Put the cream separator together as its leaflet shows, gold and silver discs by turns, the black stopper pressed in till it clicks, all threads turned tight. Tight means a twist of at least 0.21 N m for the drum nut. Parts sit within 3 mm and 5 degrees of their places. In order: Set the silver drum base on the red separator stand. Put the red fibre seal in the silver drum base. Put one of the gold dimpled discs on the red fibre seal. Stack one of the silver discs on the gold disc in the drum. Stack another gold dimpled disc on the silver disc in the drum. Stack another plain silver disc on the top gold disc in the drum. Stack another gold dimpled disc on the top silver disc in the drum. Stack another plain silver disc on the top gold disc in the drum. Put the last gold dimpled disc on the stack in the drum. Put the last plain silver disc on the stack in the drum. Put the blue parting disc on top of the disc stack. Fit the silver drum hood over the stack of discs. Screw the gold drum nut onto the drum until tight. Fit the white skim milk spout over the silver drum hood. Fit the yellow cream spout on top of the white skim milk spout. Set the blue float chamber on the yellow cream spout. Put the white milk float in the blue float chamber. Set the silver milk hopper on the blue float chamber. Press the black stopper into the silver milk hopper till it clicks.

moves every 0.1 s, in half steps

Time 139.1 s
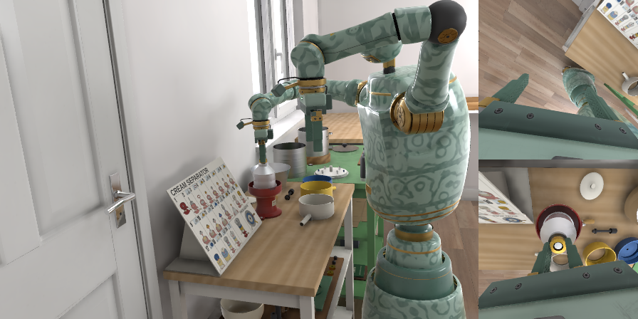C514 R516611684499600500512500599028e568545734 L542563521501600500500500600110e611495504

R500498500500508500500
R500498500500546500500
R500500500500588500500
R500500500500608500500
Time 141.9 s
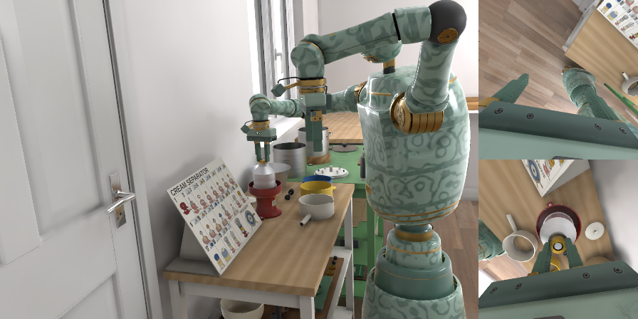C514 R516611684500600500418500558027e568569733 L542563521501600500500500600110e611495504

R500498498500604502500
R500498498500564502500
R500498500498524502500
hold
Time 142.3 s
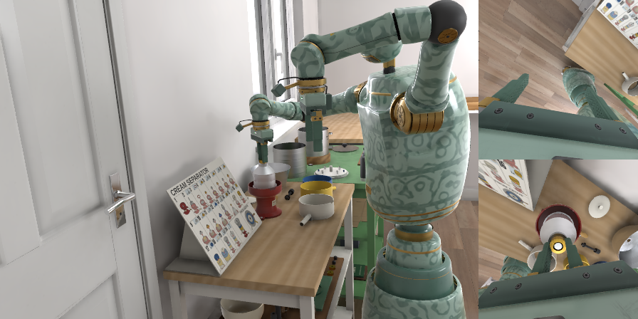C514 R516611684500600500466500594027e568572732 L542563521501600500500500600110e611495504

hold
R500498498500498500513
hold
hold
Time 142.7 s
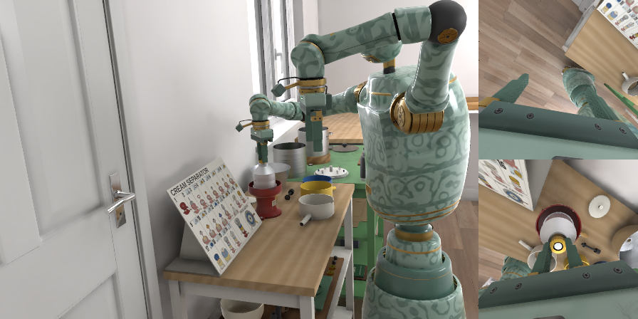C514 R516611684500600500465500594027e568572732 L542563521501600500500500600110e611495504

hold
hold
hold
R500500500500494500500
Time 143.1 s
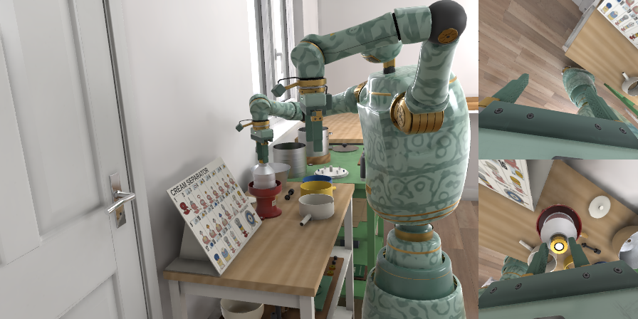C514 R516611684500600500465500594040e568572732 L542563521501600500500500600110e611495504

R500500500500458500500
R502498500500418500500
R502498500500398502500
R500498500500394502500
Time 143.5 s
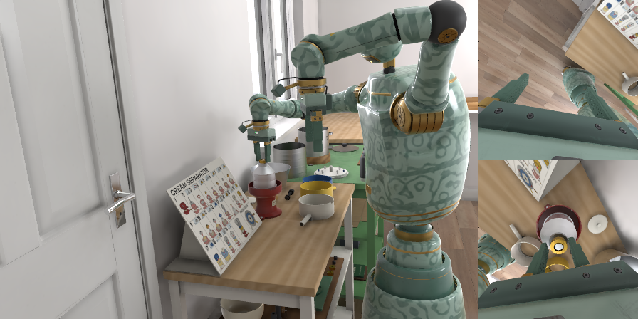C514 R516611684500600500424500566040e568569733 L542563521501600500500500600110e611495504

R500500500500394500500
R500500500500394500500
R502498502500394500500
R502498502500394500500
